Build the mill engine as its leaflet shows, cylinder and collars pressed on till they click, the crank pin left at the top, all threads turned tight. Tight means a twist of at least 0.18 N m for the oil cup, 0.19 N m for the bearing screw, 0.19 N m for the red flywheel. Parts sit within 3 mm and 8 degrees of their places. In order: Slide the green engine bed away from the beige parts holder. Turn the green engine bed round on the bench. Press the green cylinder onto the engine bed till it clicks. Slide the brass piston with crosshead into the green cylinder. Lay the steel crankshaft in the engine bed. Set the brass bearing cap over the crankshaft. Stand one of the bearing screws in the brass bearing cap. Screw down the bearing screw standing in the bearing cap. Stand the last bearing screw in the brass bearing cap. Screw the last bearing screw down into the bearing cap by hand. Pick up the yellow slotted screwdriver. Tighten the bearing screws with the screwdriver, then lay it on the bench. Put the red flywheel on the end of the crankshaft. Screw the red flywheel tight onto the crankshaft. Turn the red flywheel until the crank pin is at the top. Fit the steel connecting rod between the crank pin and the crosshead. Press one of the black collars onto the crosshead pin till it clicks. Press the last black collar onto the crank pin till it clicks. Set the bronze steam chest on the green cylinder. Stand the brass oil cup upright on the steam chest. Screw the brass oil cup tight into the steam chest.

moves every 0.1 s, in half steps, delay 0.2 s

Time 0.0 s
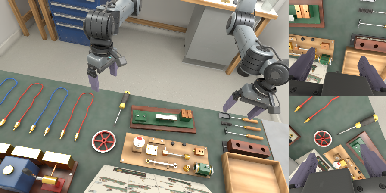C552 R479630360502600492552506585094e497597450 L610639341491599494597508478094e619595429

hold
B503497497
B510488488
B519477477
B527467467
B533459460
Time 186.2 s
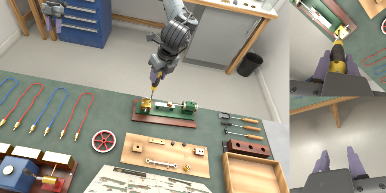C552 R395656467492591459402500518040e406610576 L529629369494599511413500452033e535578451

L500502500
L499502502
hold
L500504500
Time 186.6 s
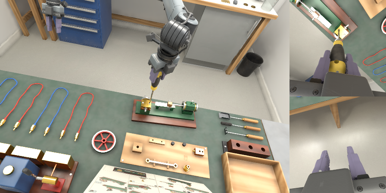C552 R395656467492591459402500519040e406610576 L529629369494599511413500452033e535578450

L500506500
L500508500
L500510502
hold
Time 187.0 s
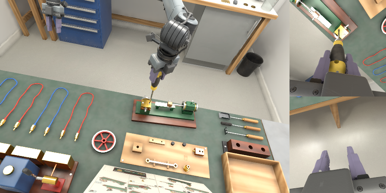C552 R395656467492591459402500519040e406610576 L528629369494599511413500451033e535578450

L499510502498500500500
hold
L499508502
L499504502
L499500502
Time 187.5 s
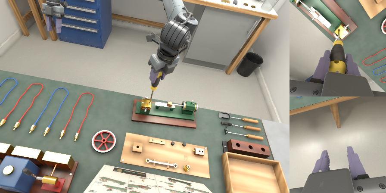C552 R395656467492591459402500518040e406610576 L529629369494599511413500451033e535578450

L499498502
L498496500
hold
hold
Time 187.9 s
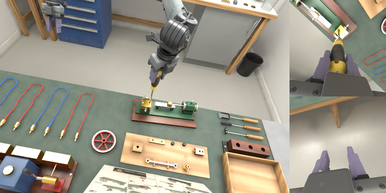C552 R395656467492591459402500519040e406610576 L528629370494599511413500451033e535579451

L499500502
hold
L502502500
L503502495
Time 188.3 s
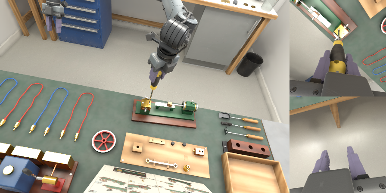C552 R395656467492591459402500519040e406610576 L528629370494599511413500451033e535579451

L501500498
L499500502
L499500502
L501500498
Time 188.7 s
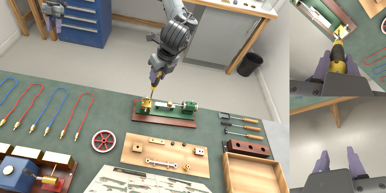C552 R395656467492591459402500519040e406610576 L528629369494599511413500451033e535579451

L501500498
L499500502
L498500500
L501500498
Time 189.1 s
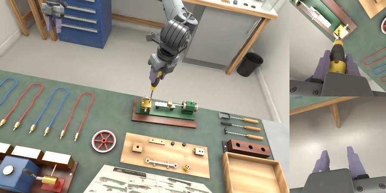C552 R395656467492591459402500519040e406610576 L528629369494599511413500451033e535579451

L502502500
L499502502
hold
L500504500
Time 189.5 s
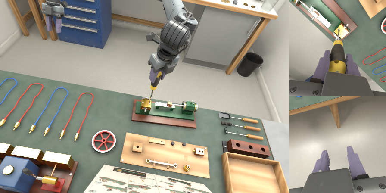C552 R395656467492591459402500519040e406610576 L528629370493599511413500451033e535579451

L502506500
L500508500
L500510500
hold
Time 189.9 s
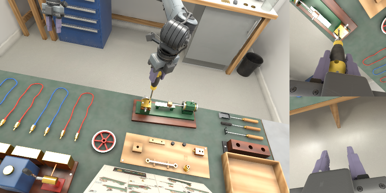C552 R395656467492591459402500519040e406610576 L528629369494599511413500451033e535579451

hold
hold
L500504502
L500500502
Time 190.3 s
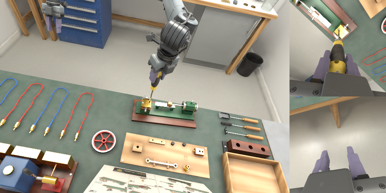C552 R395656467492591459402500518040e406610576 L528629369494599512413500451033e535578450

L502498500
L501496498
hold
L500498500
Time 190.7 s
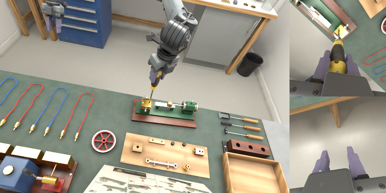C552 R395656467492591459402500519040e406610576 L528629369494599511413500451033e535579451

L499500502
L499502502
L500502498
L503500495
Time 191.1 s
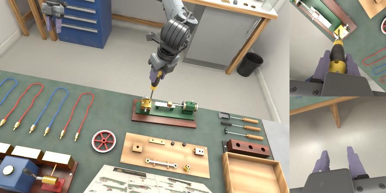C552 R395656467492591459402500519040e406610576 L528629370494599511413500451033e535579451

L502500500
L499500502
hold
L501500498
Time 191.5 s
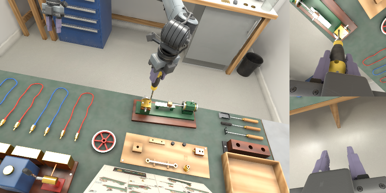C552 R395656467492591459402500519040e406610576 L529629369494599511413500451033e535579451

L502500500
L499500502
L498502500
L501502498
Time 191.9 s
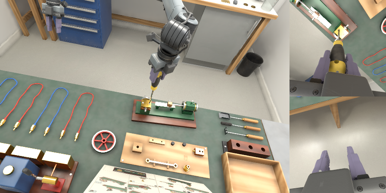C552 R395656467492591459402500519040e406610576 L529629369494599511413500451033e535579451

L502502500
L499502502
L498504500
hold
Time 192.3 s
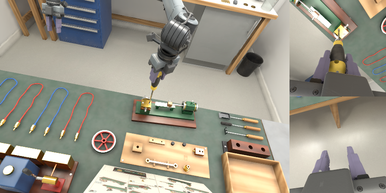C552 R395656467492591459402500519040e406610576 L528629369493599511413500451033e535579451

L502508500
hold
L500510500
hold
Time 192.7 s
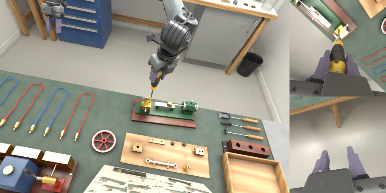C552 R395656467492591459402500519040e406610576 L529629369493599511413500451033e535578451

L500510502
hold
hold
L500506502
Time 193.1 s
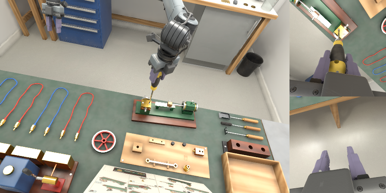C552 R395656467492591459402500518040e406610576 L529629369493599512413500451033e535578450

L500502502
L500496500
L500490500
L500486500
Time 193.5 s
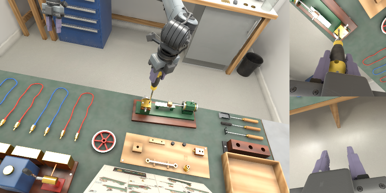C552 R395656467492591459402500518040e406610576 L528629369493599511413500451033e535579451

L500488500
hold
hold
hold
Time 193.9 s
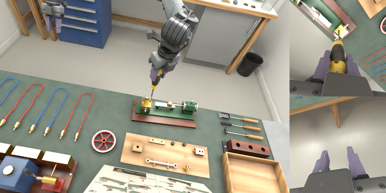C552 R395656467492591459402500519040e406610576 L529627369494599511413500451033e535579451

L500502500500494500500
L500504498500486498500
L500506498500484498500
L500506500500488498500
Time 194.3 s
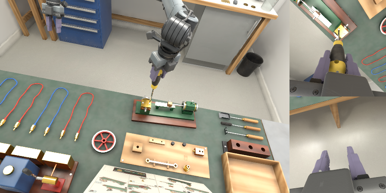C552 R395656467492591459402500519040e406610576 L529627369494599510414500449033e535579451

L500506500
L500504500500498500500
L500502500
L499502502
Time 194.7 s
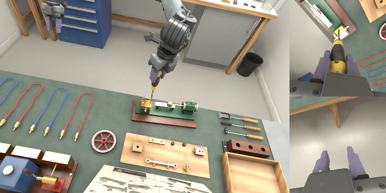C552 R395656467492591459402500519040e406610576 L528629369494599510418501443033e535580452

L500502500
L503502497
L501500498
L499500502
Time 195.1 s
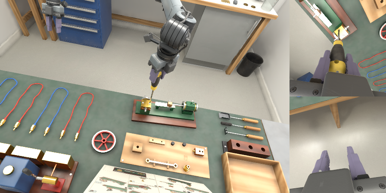C552 R395656467492591459402500519040e406610576 L529629369494599510418501442033e535580452

L499500502
L501500498
L501500498
L499500502
